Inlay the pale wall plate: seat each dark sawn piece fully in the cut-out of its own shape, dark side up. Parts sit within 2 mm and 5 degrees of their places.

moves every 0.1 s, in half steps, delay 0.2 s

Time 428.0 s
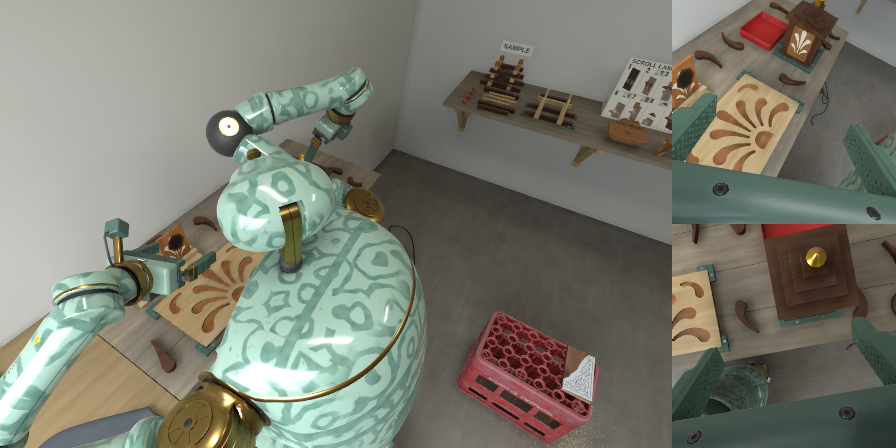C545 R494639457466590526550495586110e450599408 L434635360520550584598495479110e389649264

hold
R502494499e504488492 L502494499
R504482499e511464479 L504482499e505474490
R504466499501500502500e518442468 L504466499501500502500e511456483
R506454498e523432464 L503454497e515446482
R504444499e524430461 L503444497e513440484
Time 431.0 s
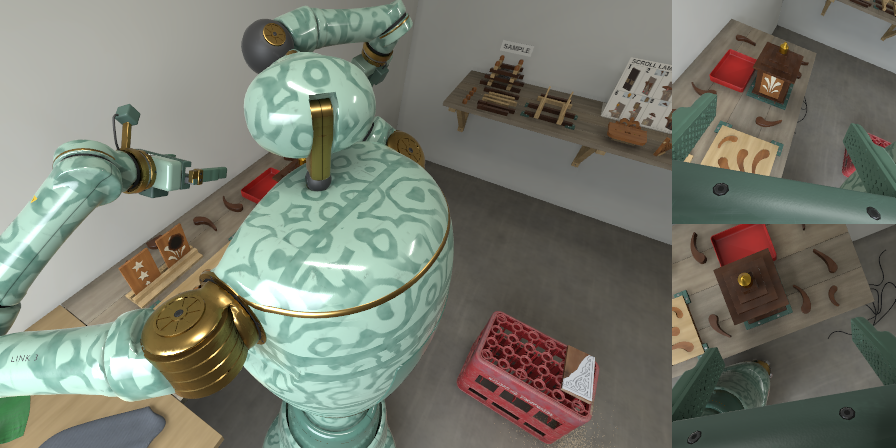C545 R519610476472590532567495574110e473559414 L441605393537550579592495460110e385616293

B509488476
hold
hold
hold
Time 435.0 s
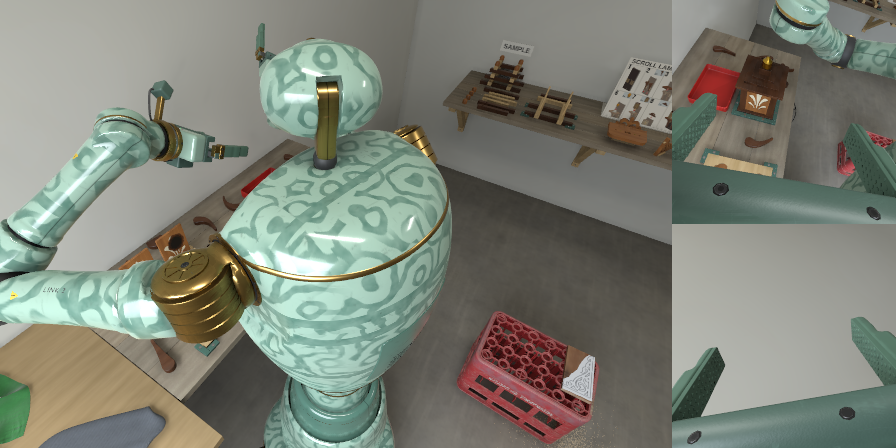C545 R462586499483451586586536537110e530648469 L447605408545550574587495451110e381616321

R323650430477436413500e468448522
R360636419477438425500e463444522
R390624415478440434500e464442519
R419610417481444441500e466440517
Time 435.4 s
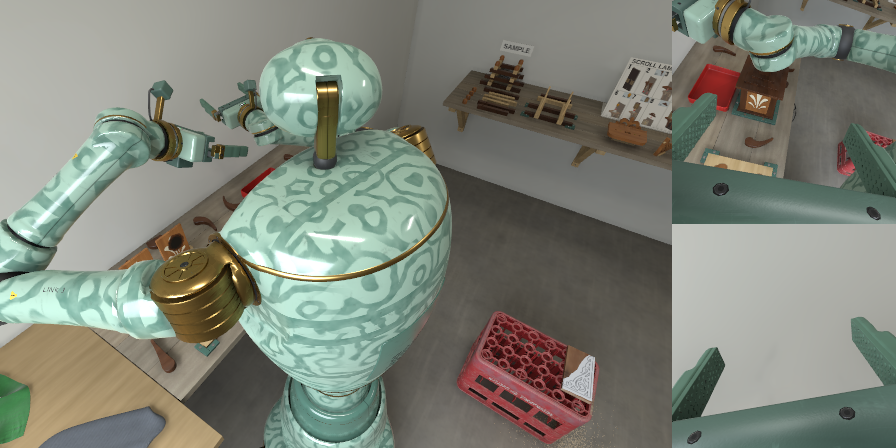C545 R420621488428499569568485572110e526642472 L447605408545550574587495451110e381616321

R442596423481450447500e469440514
R462582431479456454500e470442511
R474564441480462463500e474442510
R485550452481468471500e477444506
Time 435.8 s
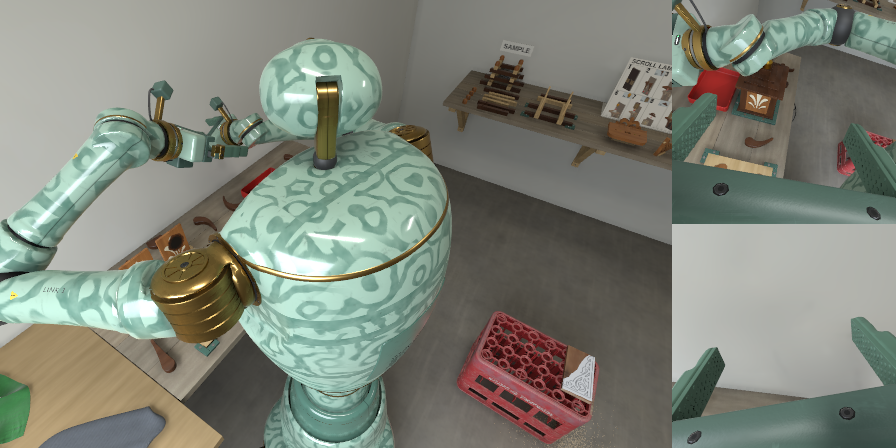C545 R405645472416540536529476593110e519631475 L447605409545550574587495451110e381616321

R491536463480474475500e481446505
R494524472482478481500e482450502
R495514481484484487500e484454502
R496506489486488490500e490458502
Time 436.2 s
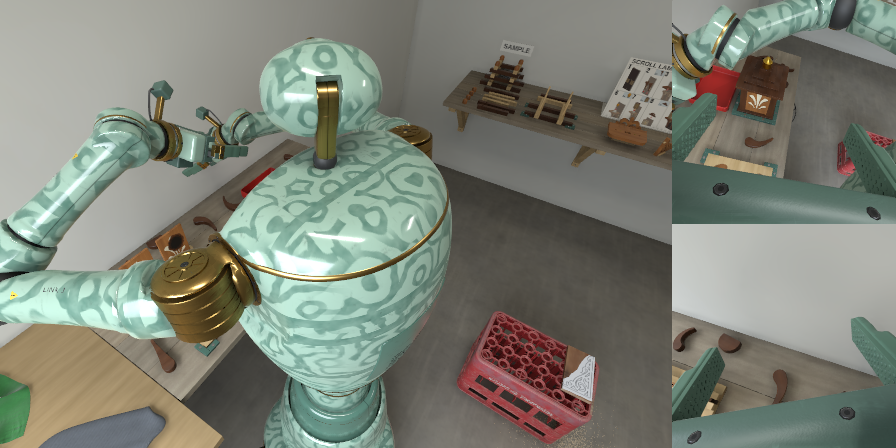C545 R402656462421560511504486599110e514620476 L447605408545550574587495451110e381616321

R498502494488490491500e489464500
R497496499489492493500e491468499
R496494501490496497500e496474499
R497494503493498498500
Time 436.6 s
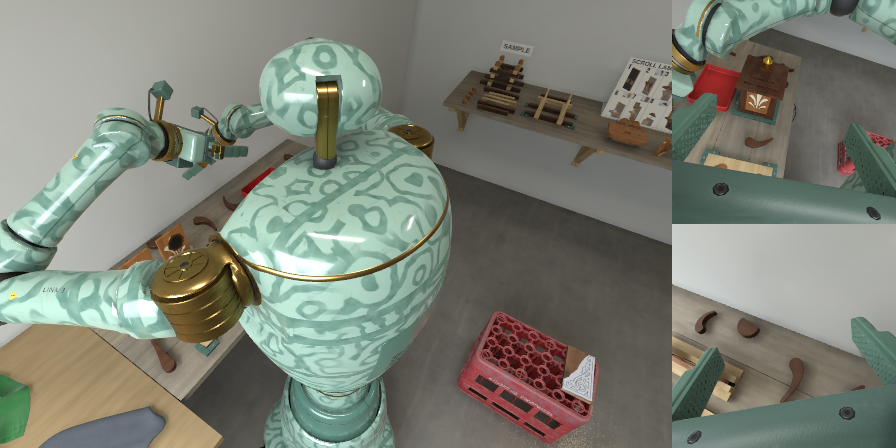C545 R401658460425566498494496600110e512612477 L447605409545550574587495451110e381616321

R497492503496498499500e493482498
R499494503e500484500
R498494501498500501500e497490499
hold
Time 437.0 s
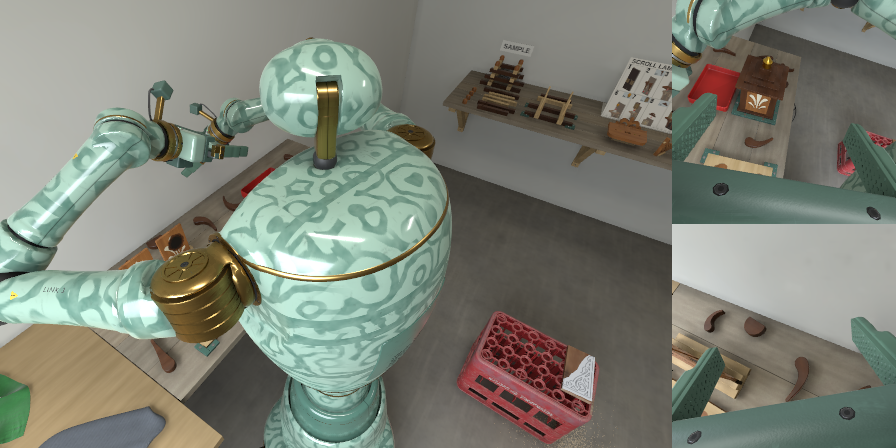C545 R400656461426567494492501600110e510608476 L447605409545550574587495451110e381616321

R500498500
hold
hold
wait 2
R502498499
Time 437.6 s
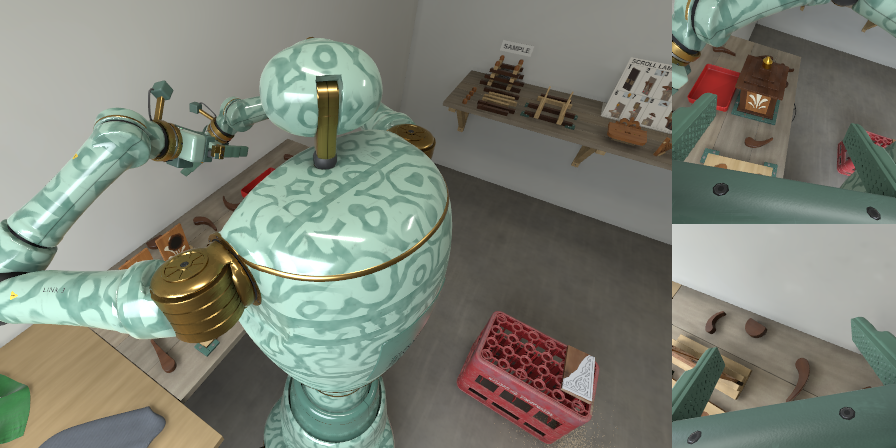C545 R400656461426567493492501600110e510606476 L447605408545550574587495451110e381616321

hold
R502498499
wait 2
R509500514501504497500 L490506502498494501500
R520504531501510496500 L478512504497488503500
R534508553502518493500 L462522507495480504500
R547512570503526490475 L451532512493474505475
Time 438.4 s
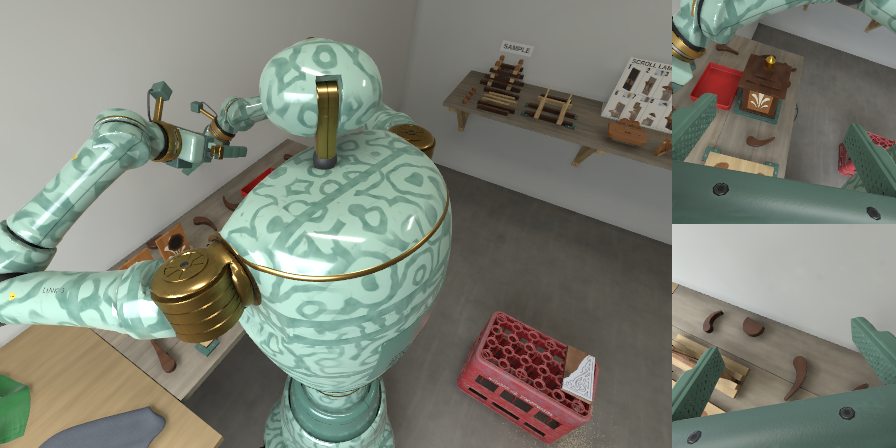C545 R401656463426568495494501600110e511606477 L445606409542550575588495453110e381616320

R557516581504530488500 L440544516491468505500
R566520587504534488500 L435552520491464505500
R573522588502536489500 L431558521491462505500
R576522585500536489500 L432560523491462505500
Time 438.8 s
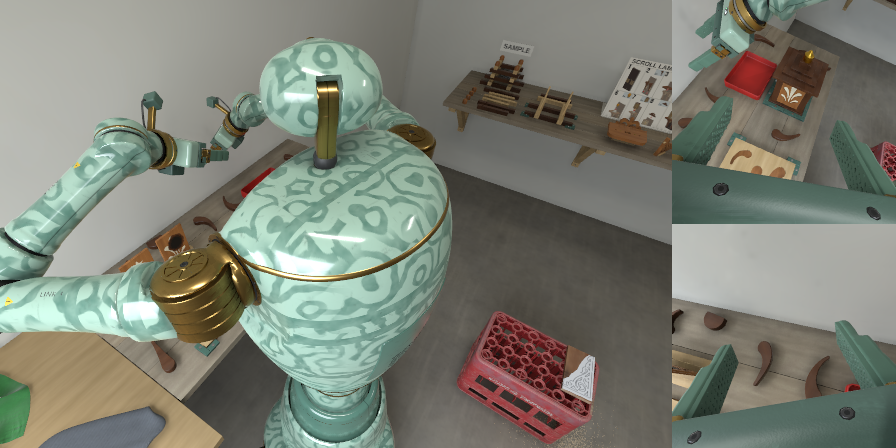C545 R411659478432573510513499599085e518605479 L434614412525555579596496472085e381616317

R578524580500536487500e541490508 L432562523491462503500
R581524577498538488500 L432566525488462502500
R584524572493538488500 L432568525488462502500
R586528566491536488500 L434570524490462502500
